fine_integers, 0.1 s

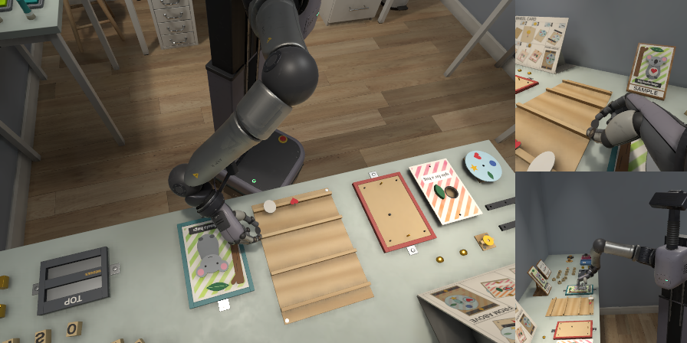R 277 -533 864, 50 47 -73, 71 -70 3, 7, tips 13 26 104, 13 56 105, 5 37 61, -8 34 54. Base. Camera 357 -728 1526, -21 44 -88, 86 51 5
27677,-53322,86387,-24851,-10519,-10054,738,1307,2637,10444,1327,5613,10511,515,3659,6065,-848,3378,5431,0,0,0

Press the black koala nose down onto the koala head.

24886,-59157,86288,-24916,-10499,-10052,678,1290,2620,10383,1318,5596,10504,508,3654,6050,-849,3379,5421,-1,-4,1
